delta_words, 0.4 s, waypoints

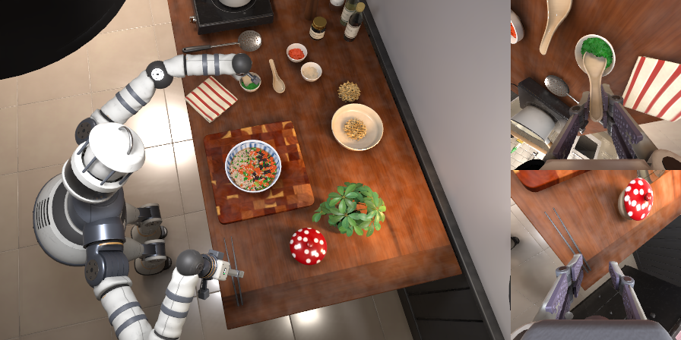R -45 1196 114, 42 91 0, 87 -40 -28, 44. L -36 1266 881, -6 87 49, -61 35 -71, 16. Camera 1382, 2 94 35, 100 -2 0

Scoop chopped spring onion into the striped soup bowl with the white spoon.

R right 0 L left 10 down 11 away 12 tipnear 13 tipright 11 close 16
